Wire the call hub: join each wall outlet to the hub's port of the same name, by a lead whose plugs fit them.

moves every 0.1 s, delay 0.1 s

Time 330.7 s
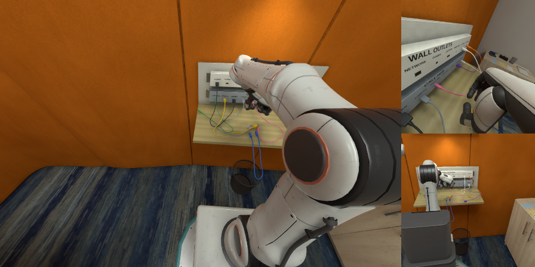C548 R574612394501597525600499499004t525549655i525585657m509562605r486557594l470556584e541532271

R471495463496495499500
R462498474496495499500
R456500483496495500500
R453502490496495500500
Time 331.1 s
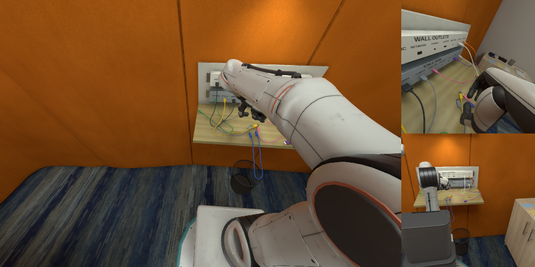C548 R559610378501598521600497507004t525549655i525585657m509562605r486557594l470556584e541531257

R453503492496495500500
R452503492496496501500
R451503493497496501500
R452503497497495500500
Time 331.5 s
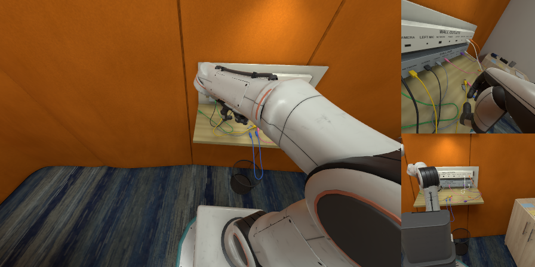C548 R538611374501599516599497514004t525549655i525585657m509562605r486557594l470556584e541531258

R452505501497495500500
R452508507497495501500
R453509512497495501500
R454510515497495501500
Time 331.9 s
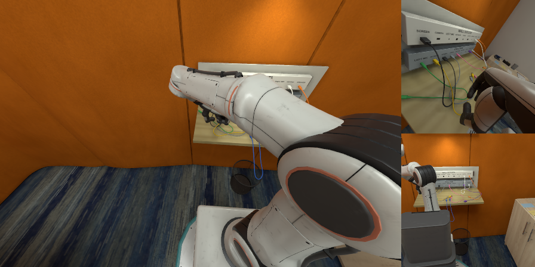C548 R518614375502599512598496520004t525549655i525585657m509562605r486557594l470556584e537531265

R456511517497495501500
R462514524497494501500
R471516532497494500500
R486518539497495500500
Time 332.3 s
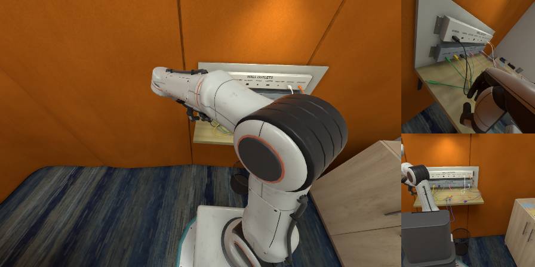C548 R500620384502600508596496528004t525549655i525585657m509562605r486557594l470556584e527534279

R499518543498495501500
R509516544
R513512540500498501500
R514508533
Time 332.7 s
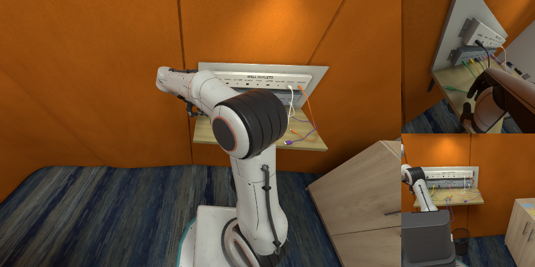C548 R500627401502600504594497533004t525549655i525585657m509562605r486557594l470556584e520541293

R512505523
R507502512
hold
hold
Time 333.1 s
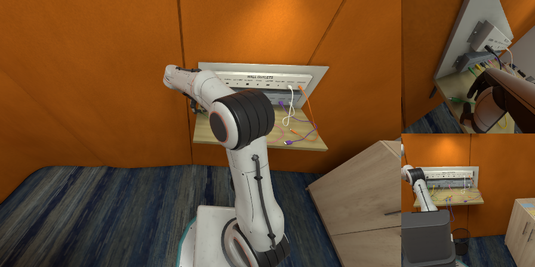C548 R504630410501600503594498534004t525549655i525585657m509562605r486557594l470556584e519545300

hold
R501506504501494500500
R501512507501490500500
R502512506500491500500
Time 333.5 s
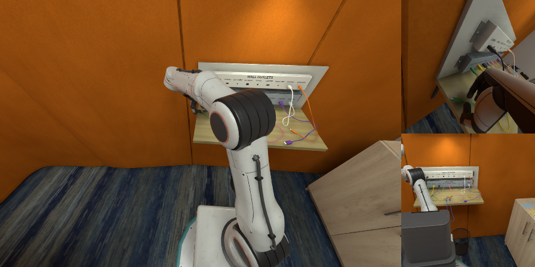C548 R504632411501600504592497539004t525549655i525585657m509562605r486557594l470556584e520544300

R502508503500495500500
R501507501501498500500
R501507499
hold
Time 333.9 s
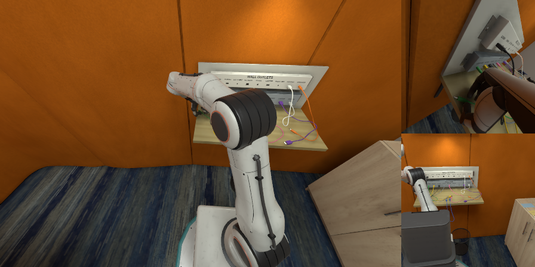C548 R504636413501600505589497545003t525549655i525585657m509562605r486557594l470556584e520544300

R501501499
hold
Rt500504500i500495500
hold
Ri501495500
Rt500503500i501495500
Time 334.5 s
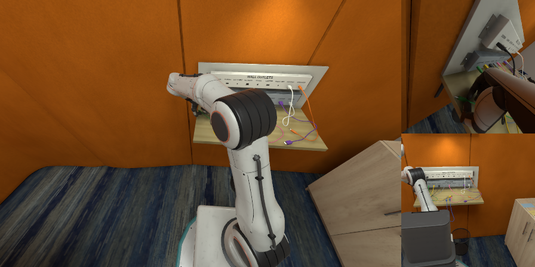C548 R504636413501600505589497545000t525552654i526582656m509562605r486557594l470556584e520544300

hold
Rt500503500i500496500
Rt500499500i500499500
Rt500503498i500497498m500500497r500500497l500500498
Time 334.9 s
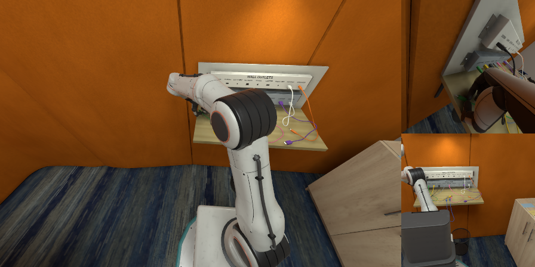C548 R504636413501600505589497545000t525554654i527578656m509562605r486557594l470556584e520544300

Rt501507496i501492496m500499495r500500496l500500496
Rt501508496r500500496l501500496
Rt501508497m500500495r500500496l501501496
Rt501505499i501496499m500500495r500500496l501501497
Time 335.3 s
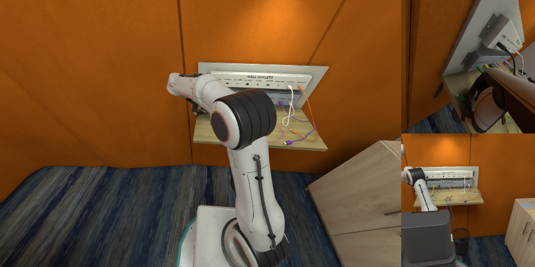C548 R504637413501600505589497545000t525555653i527576655m509561601r486557590l470556581e520544300

Rt500502500i500498500m500500496r500501496l500501497
Rm500501497
Rt500503499m500501500r499501499
Rl500500501
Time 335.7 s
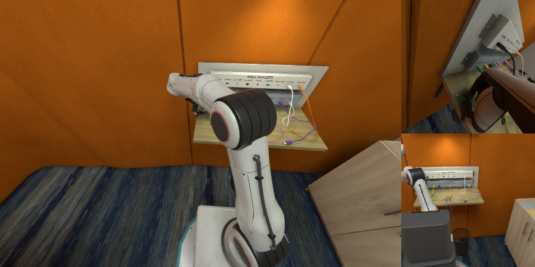C548 R504636413501600505589497545000t524555654i526576656m509561596r486558585l470557577e520544300

hold
R501497498
R501491497m500500501r500501501l501499501
R500485496501503501500
R499481495502509501500t501503499i501496499m500501500r500501499l501500500
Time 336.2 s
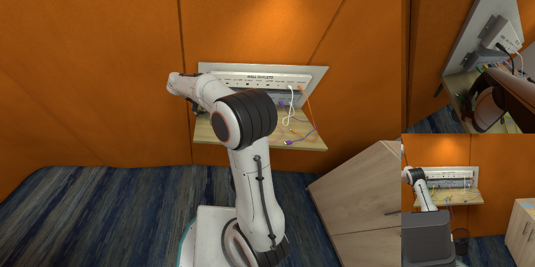C548 R504635412501600505589497545000t524555654i526576656m510562596r486558586l469557578e520544299

R498481494503514502500m500501497r500501497l500501497
R497482494504517502500t501504498i501496498m500500496r500501496
R497482494505518502500t500505497m500500496r500501496l500501497
R496482494504518502500t501506497i501495497m500501496r500501497l500501497
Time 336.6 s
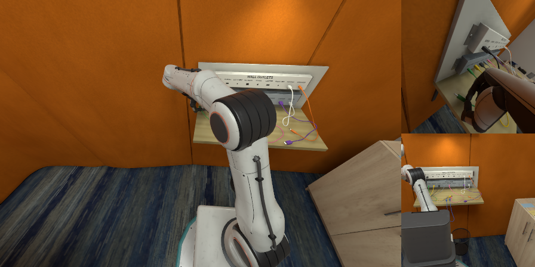C548 R503627411500600510596497528000t525555654i527575657m510563594r486559584l469558576e519544299

R497482494504518502500t501507497i501494497r499501497l500501498
R497483495504517502500t501508496i501493496r499501498
R498479494504516502500t501509496
R499472494503513501500i501492496
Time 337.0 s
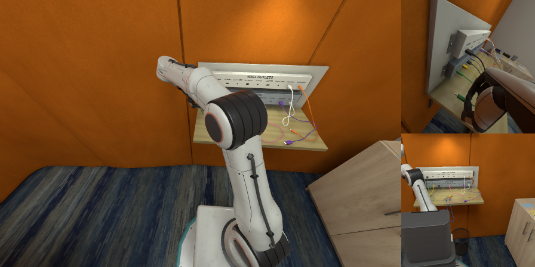C548 R501620409500599517600499501000t525555654i527575657m510564590r485560580l469559573e517546302

R501464493501508501500
R503455493m500500499r500501499l501500499
R508450493500501500500
R514451493
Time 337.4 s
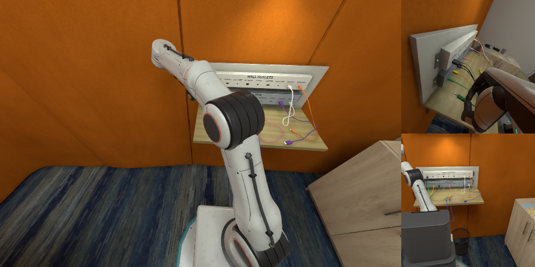C548 R501605407501598519599501488000t524555655i526575657m510564590r485561580l469559573e517546302

R525460494
R539473495
R548487496
R551495497
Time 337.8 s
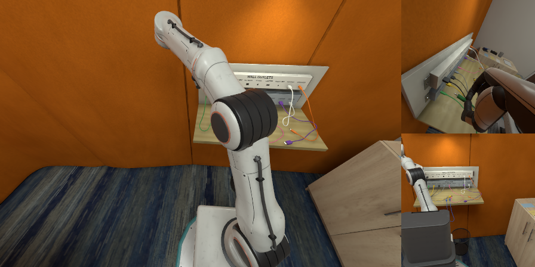C548 R511588404501598520599501488000t524555655i526575657m510564589r486561579l469559572e521543298

R552500498
R552503497
R549509498
R544518499
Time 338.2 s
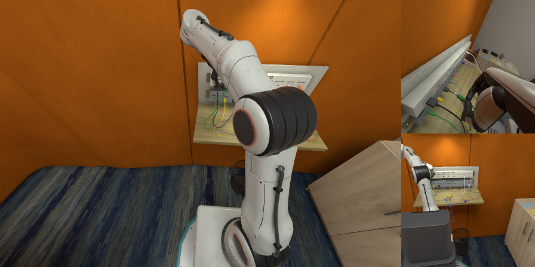C548 R533588404501598519599502488000t524555655i526575657m510564589r486561579l469559572e530538292

R536523500
R526521500
R515514499
hold
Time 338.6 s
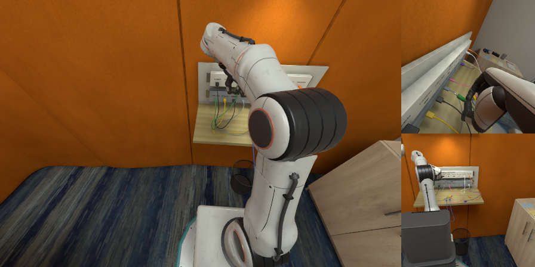C548 R549597404501598519599502488000t524555655i526575657m510564589r486561579l469559572e535536288

R502500499
Rt501507497i501495497
Rt501504498i501497498
hold
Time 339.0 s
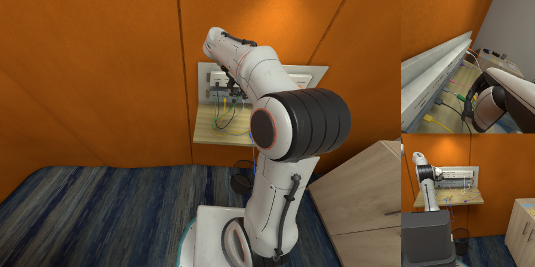C548 R550598404501598520599501488000t524555655i526575657m510564589r486561579l469559572e535536288

R500499500t500504498m499500501l500500501
R501499508499499500500r500500501
R503498517
R504498521500498500500
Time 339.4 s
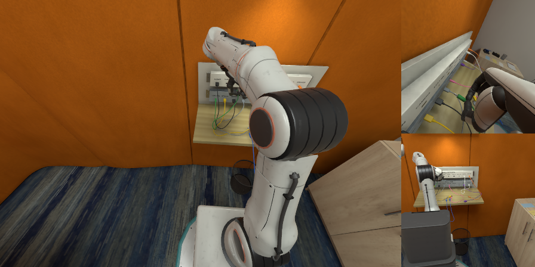C548 R550598406501598519599501488000t525555655i527575657m509564590r486561580l468559573e535537290

R503498519t501505498i501496498l501500500
R502498513t501506497i501495497r500500499
R501498509t501507497i501494497
R501498506t501508496i501493496m500500499
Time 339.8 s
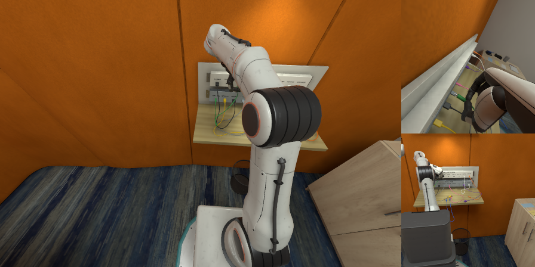C548 R551598414501598518600501490000t524555655i527575657m509564590r486561580l469559573e534540297

R501498505t501505497i500496498l500500499
R501499504t501504498l501500500
R501499503501499500500m500500501
R501497501503499500500
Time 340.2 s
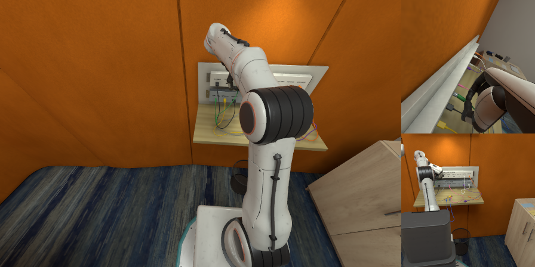C548 R552598416501598519600501490000t524555655i527575657m509564589r486561580l469559572e534542300

R501494499505500500500
R500492498506500499500
R500494499506500499500i501497498
R501496501
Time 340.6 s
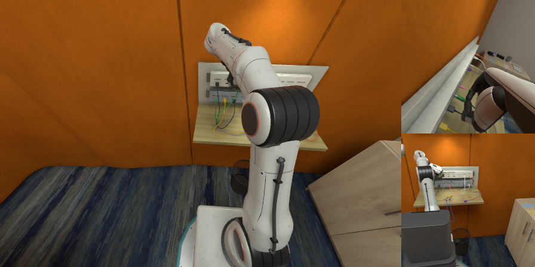C548 R552596417502597525600501491000t524555655i526575657m509563590r486561580l469559572e534540297

R501497502r500500501
Rt501505497i501495497
Rt501506497i501494497r499500500
Rt501507496i501493496m500500499
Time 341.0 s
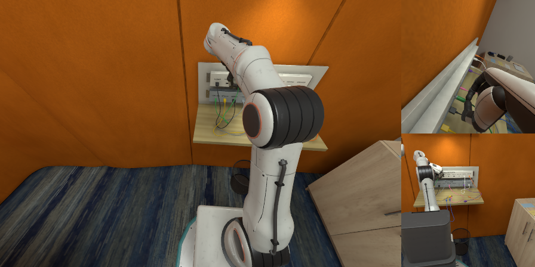C548 R552595418502596527600500491000t524555655i527576657m509564590r486561580l469559573e534540296

Rt501508496i501492496r500501499
Rt502511495i502490495
R501500501t503516491i503484491m500500501
R501499503t503518490i504482489
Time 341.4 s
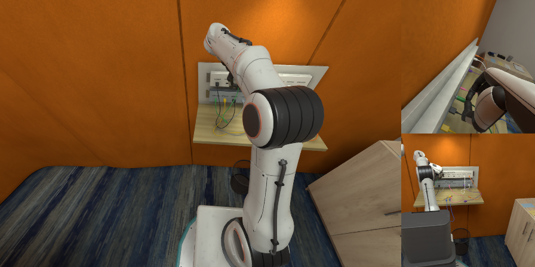C548 R552595418502596528600500491000t524556655i526576657m509563589r486561580l469559573e534540296

R500499505t503518489i503481488
R500499505m500500499
R501499505
R501499506
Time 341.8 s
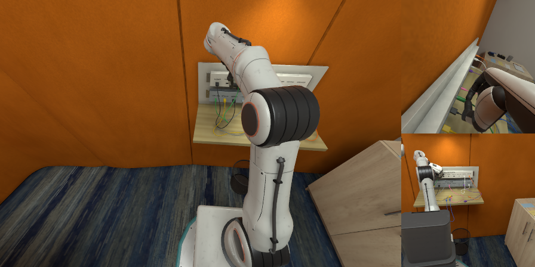C548 R552595420502596527600501490000t524556654i526576658m509563590r486561580l469559573e534540298

R501499507
R501500507
R501499507
R501499509
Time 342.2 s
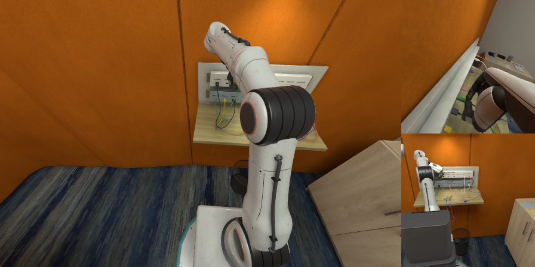C548 R552595421502596527600501490000t524557654i526577658m509563589r486561580l469559573e534541300

R501499511
R502499512
R502499512
hold
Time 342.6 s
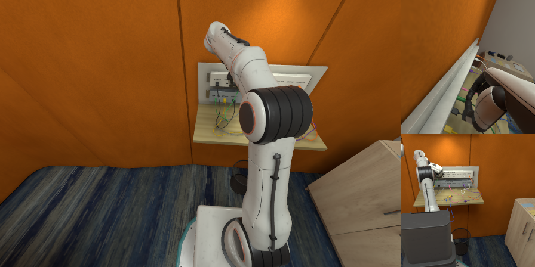C548 R552595422502596527599501490000t524557654i526577658m509563589r486561580l469559573e534542301

hold
R501499504t502509495i502490494
R500499498t500499500i500499500
R500499496i500501500
Rt500498500i500502500
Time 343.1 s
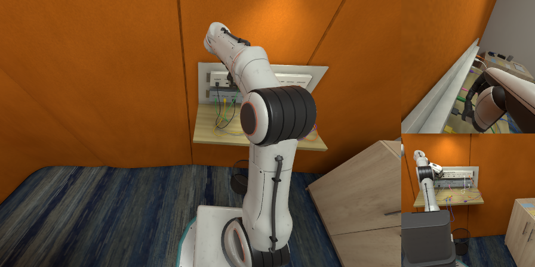C548 R552595420502596528600501490000t524556654i526577658m509563589r486561580l469559573e534541298

R500499497t500497500i499505500m500500502r500499501l500499501
R500498497t500492500i499508499m500499507r500497504l500499502
R501495495t500494500m500499506r500499504l501497507
R501491494i500503499m500499510r500498509l501499505
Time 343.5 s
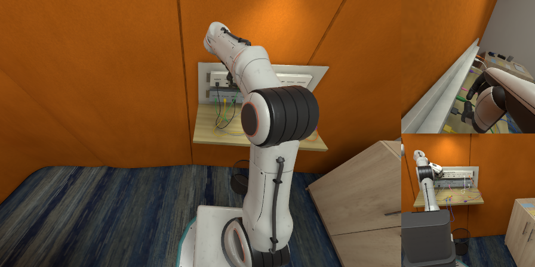C548 R552595420502596528600500491000t524554654i526580658m509563590r486560581l469558573e534540297

R500486492t501499500m500501506l500499503
R500486489m500501505r499501505l500500502
R503492481499498500500m500500503r500500503l500500502
R506499473498495499500m500500503r500500503l501500502
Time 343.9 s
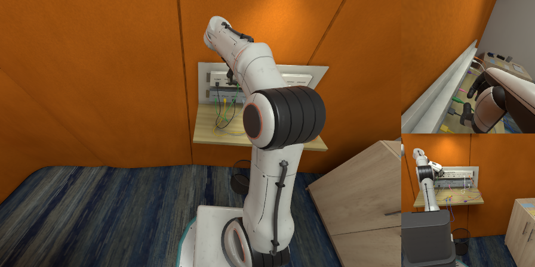C548 R552590416502596528600500491005t524548654i525585657m509563601r486558590l469556579e534539294

R508501462497493499500m500500503r500499502l501500502
R509503456496492499500r500499502l501500502
R511505453495491499500m500500502r500499501l500500502
R513508454495491499500l500500502
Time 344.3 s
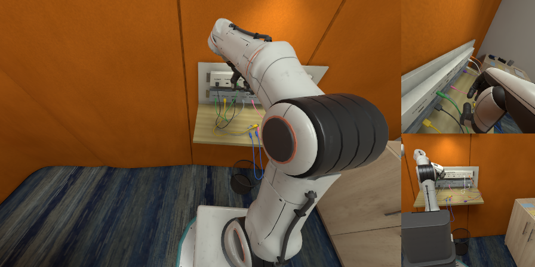C548 R554590402501597524600499501004t525548654i525585657m509562604r486558593l470556582e538533278

R518514457495491498500l500499502
R522521462494491498500l501499501
R524526467494491498500
R525528470495491498500
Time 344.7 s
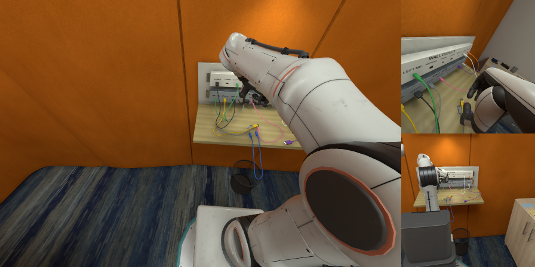C548 R561597383500598517599497516004t525548654i525585657m509562605r486557594l470555584e541531258

R526530471495491498500
R526531472496491498500
R525532474496492498500
R523533475496493499500
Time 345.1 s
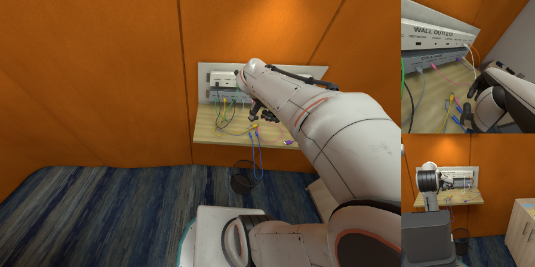C548 R572610370500599511595497530004t525548654i525585657m509562605r486557594l470555584e541532245

R521534477497494499500
R519533480498495498500
R515527485498496498500
R511520489
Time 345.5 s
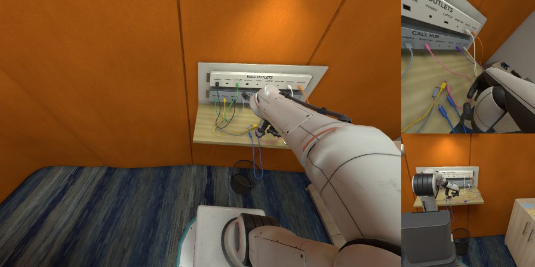C548 R581623361500600506592498539004t525548654i525585657m509562605r486557594l470555584e538533239

R506510494499499499500
R502503498
hold
hold
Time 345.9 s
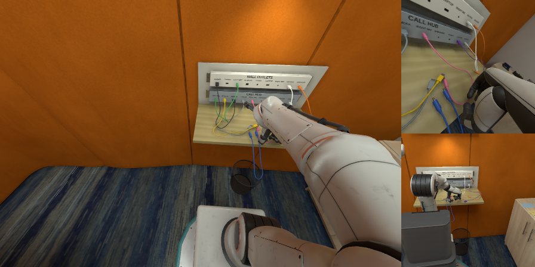C548 R585631357501600505590497543004t525548654i525585657m509562605r486557594l470555584e537533239

hold
hold
R500500501
hold
R500499501
